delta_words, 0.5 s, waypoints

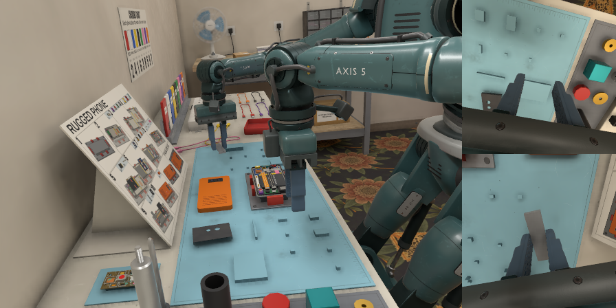R -67 343 1001, 0 100 0, -96 0 -28, 21. L 78 284 535, 0 100 0, 3 0 -100, 40. Base. Camera 408, -3 35 94, 100 9 0

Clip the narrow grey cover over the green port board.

R right 62 up 1 near 119 ccw 36 close 2 L right 0 ccw 1 B499500500
